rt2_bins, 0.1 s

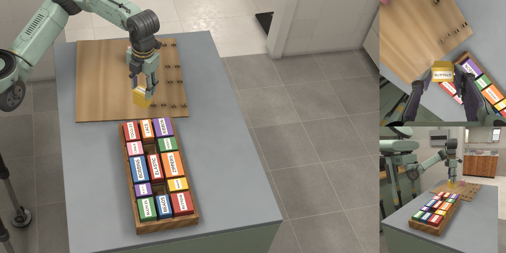R 650 -75 1043, 0 1 -100, 71 -70 0, 48. Base. Camera 462 -1129 2136, 21 61 -76, 97 -23 8

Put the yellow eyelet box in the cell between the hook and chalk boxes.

0 127 104 128 127 128 98 171 128 128 128
